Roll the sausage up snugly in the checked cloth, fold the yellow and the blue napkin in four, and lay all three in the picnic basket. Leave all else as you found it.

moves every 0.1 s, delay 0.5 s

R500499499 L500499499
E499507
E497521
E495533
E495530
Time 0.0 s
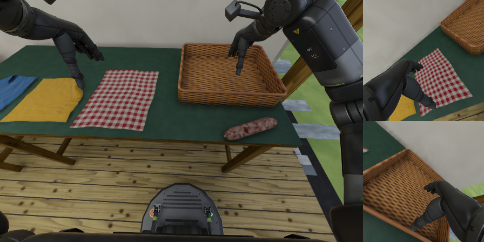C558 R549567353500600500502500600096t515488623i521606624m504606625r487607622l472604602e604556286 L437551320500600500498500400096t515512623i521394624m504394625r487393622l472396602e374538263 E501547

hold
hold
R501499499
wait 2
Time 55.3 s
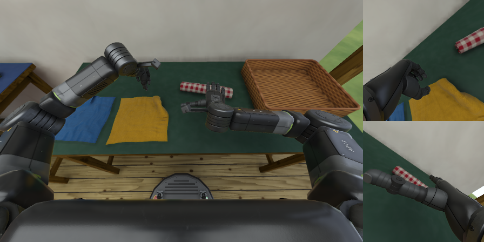C559 R530613335505594534516466593096t622501531i527644596m504653602r483645597l460623585e602582288 L457605362500600500499500400025t515473625i521434625m504434625r487433621l472431609e395576290 E500554

Rt472482556i497484516m500481516r501490510l502497503
Rt444481570i495466526m500471519r503482515l505492509
Rt418493561i496473518m500461516r504474518l509485514
Rt422504537i497478512r503472515l510485513
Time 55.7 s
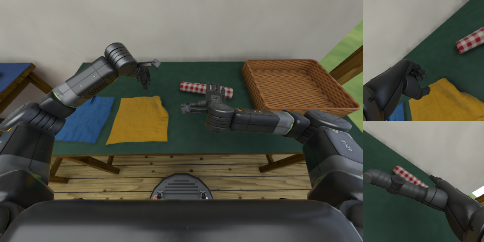C559 R530613335505594533516467593096t622501532i527644596m504653602r483645597l460623585e602582288 L457605361500600500499500400025t515473625i521434625m504434625r487433621l472431609e395576290 E500554

Rt449507515m500484503r502480509
hold
Rt492502501l502497502
R500499501499499500500t496506501i500495501m500494500r500494500l501496503 L502501496t500504500i500495500m500495500r500495500l500495500
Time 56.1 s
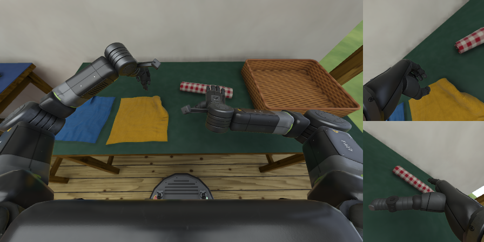C559 R530613335505594533516467593096t583481598i523621617m504629620r485631610l463618591e602582288 L457605361500600500499500400025t515473625i521434625m504434625r487433621l472431609e395576290 E500554

R498500504495497501500t498511501i500489501m500489500r500489500l500492504 L507504489t500507500i500492500m500492500r500492500l500492500
R497500508491495501500t499514501i500488501m500487500r500488500l500492504 L513508481t500507500
R496501512487494500500t500514500i500488500m500487500r500488500l500492504 L518512474
R496501515485493500500t500513500i500488500m500487500r500488500l500492502 L520514470500499500500
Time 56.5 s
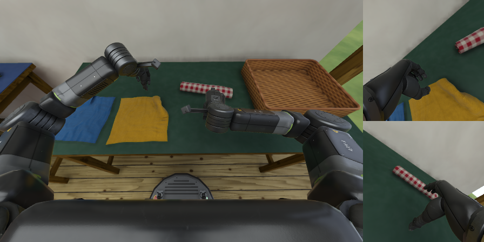C559 R530613335505594533516467593096t518487623i521606624m504607625r487607622l472605602e602582288 L457605361500600500499500400025t515473625i521434625m504434625r487433621l472431609e395576290 E500554

R495502515484492501500t500513500i500488500m500488500r500488500l500488501 L521515469
R496501513486492502500t500513500i500488500m500488500r500488500l500489501 L520513472
R497501510489494501500t500503500i500499500m500499500r500494500l500495500 L515510478
R498500506493496501500t500512499i500495500m500498500r500495500l500497500 L510506485
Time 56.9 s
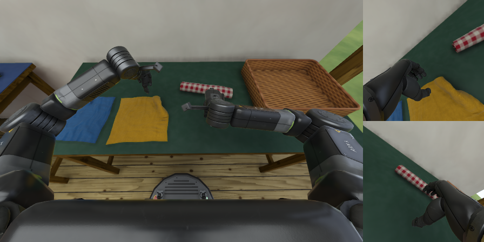C559 R529613337503597525512475596080t515500624i521594625m504595625r488596622l473594607e602580289 L460607357500600500499500400038t515480625i521426625m504426625r487426621l472424609e396578289 E500554

R498499503t500501500i500496500m500496500r500497500l500496500
Rt500503500m500495500r500496500 L501500497
Ri500497500m500495500r500497500
Rt500507499i500496499m500499500
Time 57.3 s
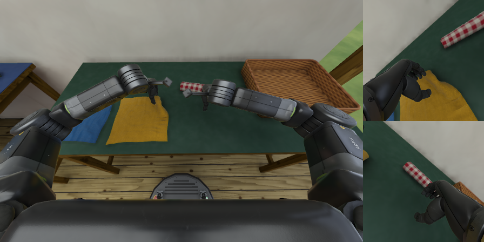C559 R527615342500600505502495600049t515516624i521579625m504580625r488580622l473581609e601577291 L468613345500600501500501400040t515481625i521426625m504426625r487425621l472424609e398583288 E500554

Rt501519496i500490498m500496499
Rt500501500i500499500m499500500
R500499498t500493501i500503501m499499500
hold
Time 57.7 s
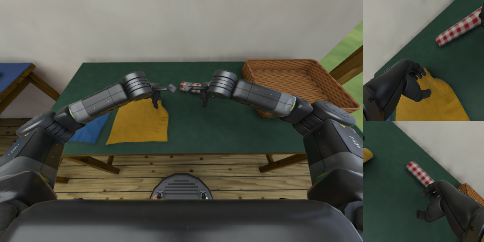C559 R526615344500600500500500600042t515519624i521576625m505577625r488576622l472578609e601577292 L470615343500600500500500400040t515481625i521426625m504426625r487425621l472424609e398584288 E500554

hold
R501499499
Re501496501
hold
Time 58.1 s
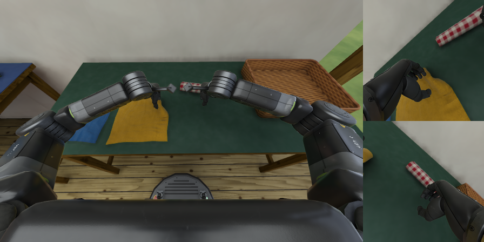C559 R526615344500600500500500600029t516528623i521570625m504574625r488575622l472577609e601577292 L470615343500600500500500400040t515481625i521426625m504426625r487425621l472424609e398584288 E500554

hold
B499506500
B497518501
B494533501
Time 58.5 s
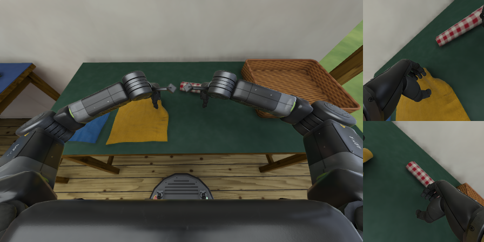C559 R527615343500600500500500600039t515520624i521574625m504574625r488575622l472577609e601576292 L470615343500600500500500400040t515481625i521426625m504426625r487425621l472424609e398584288 E500554

B492544502
B490552503
B490556503
B490557502
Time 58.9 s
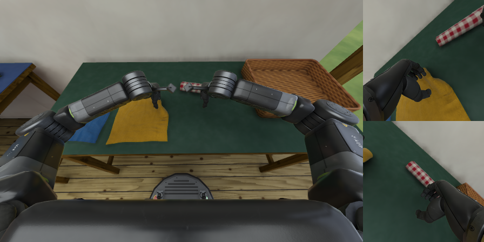C559 R526615343499600500500500600040t515520624i521574625m504574625r488575622l472577609e598576291 L469614343499600500500500400040t515481625i521426625m504426625r487425621l472424609e395584288 E500554

B490553502
B491547502
B493537502
B496525501
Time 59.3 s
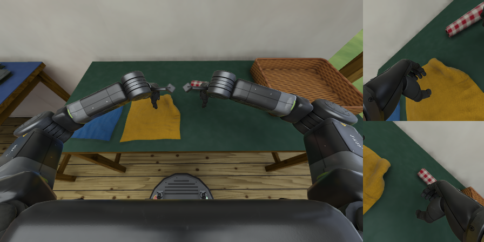C559 R526614343500600500500500600040t515520624i521574625m504574625r488575622l472577609e598576291 L469615342500600500500500400040t515481625i521426625m504426625r487425621l472424609e394584287 E500554

B498510501
hold
hold
hold
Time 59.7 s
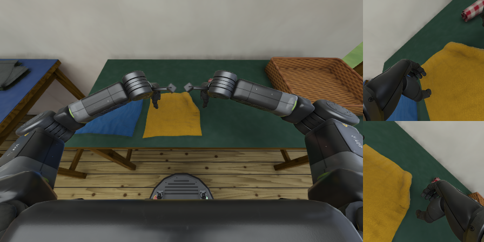C559 R527614343500600500500500600040t515520624i521574625m504574625r488575622l472577609e601576292 L470615343500600500500500400040t515481625i521426625m504426625r487425621l472424609e397584288 E500554

hold
hold
hold
hold
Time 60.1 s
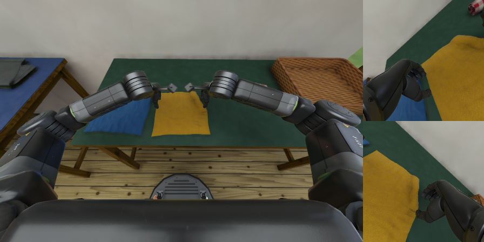C559 R527615343500600500500500600040t515520624i521574625m504574625r488575622l472577609e602576291 L471615343500600500500500400040t515481625i521426625m504426625r487425621l472424609e399584289 E500554

hold
R500510499 L500510499
R499521498 L498521498500499500500
R498531498500499500500 L497530498
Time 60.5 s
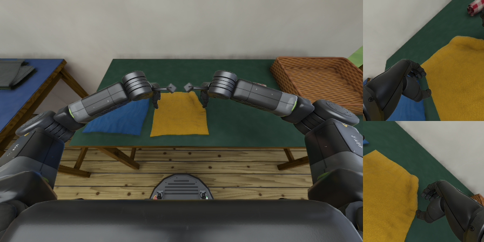C559 R527615343500600500500500600040t515520624i521574625m504574625r488575622l472577609e602576292 L470615343500600500500500400040t515481625i521426625m504426625r487425621l472424609e398584288 E500554

R498531499 L498530498500499500500
R499527499 L499526498
R500519498 L500520499
R500512499500500500500 L500513499
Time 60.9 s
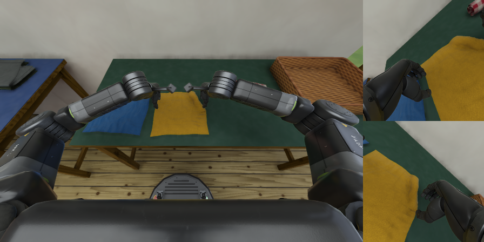C559 R526617343500600500500500600040t515520624i521574625m504574625r488575622l472577609e601578291 L470617343500600500500500400040t515481625i521426625m504426625r487425621l472424609e398586287 E500554

R500508499 L500508499
hold
hold
Rm501501501
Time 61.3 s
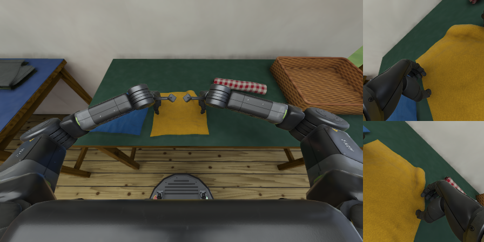C559 R526629343500600500499500600040t515520624i521574625m504574625r488575622l472577609e601583289 L469629342500600500501500400040t515481625i521426625m504426625r487425621l472424609e398590284 E500554

hold
Rt500500501i501501500
Rt500504500i500495500m500496500r500495500l500495500 Lt501494500i500505500m500505500r500505500l500505500
hold
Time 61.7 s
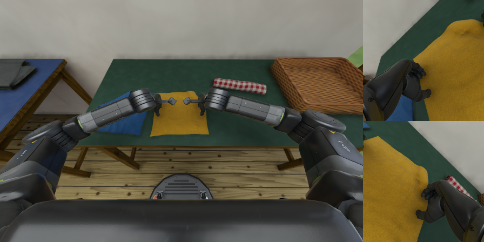C559 R526631344499600500499500600040t515519624i521574625m504574625r488575622l472577609e600584289 L469631343500600500501500400040t515481624i521426625m504426625r487425621l472424609e398591284 E500554

Rt500505500i500495500m500495500r500495500l500495500 Li500505500r500505500l500505500
Ri500495500m500496500r500495500l500495500 Lt500495500i500505500m500505500r500505500l500505500
Rt500504500i500495500m500496500r500495500l500495500 Lt500495500i500505500r500505500l500505500
R501505500t500504500i500495500m500496500r500495500l500495500 Lt500495500i500505500m500505500r500505500l500505500
Rt500505500i500495500m500496500r500495500l500495500 Lt500495500i500505500m500505500r500505500l500505500
R501504499i500495500m500496500r500495500l500495500 Lt501494500i500505500m500505500r500505500l500505500
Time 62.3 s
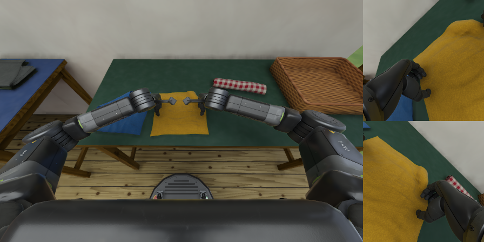C559 R526631344499600500499500600035t515521624i521570625m504571625r488571622l472573609e600584289 L469631343500600500501500400033t515478625i521430625m504430625r487429621l472428609e398591284 E500554

Rt501505500i500495500m500496500r500495500l500495500 Lt501494500i500505500m500505500r500505500l501505500
R501504500t501506500i500494500m500496500r500495500l500495500 Lt501494500i500505500m500505500r500505500l501505500
Ri500494500m500496500r500495500l500495500 Lt500493500i500505500m500505500r500505500l500505500
Rt500506500i500494500m500496500r500495500l500495500 Lt500493500i500505500m500505500r500505500l500505500
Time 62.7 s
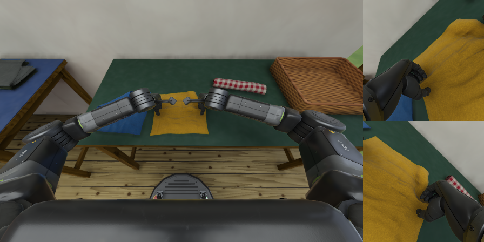C559 R526631344499600500499500600027t514523624i521565625m504566625r488565622l472567609e600584289 L469631343500600500501500400025t514475625i521435625m504435625r487435621l472434609e398591284 E500554

Rt500506500i500494500m500496500r500494500l501494500 Lt500493499i500506500m500505500r500505500l500505500
Rt500506500i500494500m500496501r500494500l501494500 Lt501492499i500506500m500505500r500505500l500505500
Rt500507500i500494499m500496500r500494500l500494500 Lt501493499i500506499m500505500r500505500l500505500
Rt500502500i500494499m500495500r500494500l500495500 Li500507499m500505500r500505500l500505500
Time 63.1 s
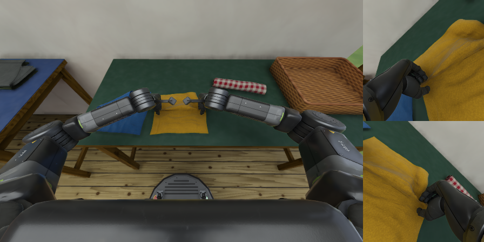C559 R526631344499600500499500600017t515528625i521558626m504561625r488559622l472561609e600584289 L469630343500600500501500400014t515470625i521441626m504442625r487441621l473440609e398591284 E500554

Rm500494499l500496500 Lt500498499m500506499r500505500l500504500
Lt501490497i499505498m500503498
Rm500494500 Lt502477492i498511496m501506497
Rt500505499m500497500 Lt504465484i498514493m501508495
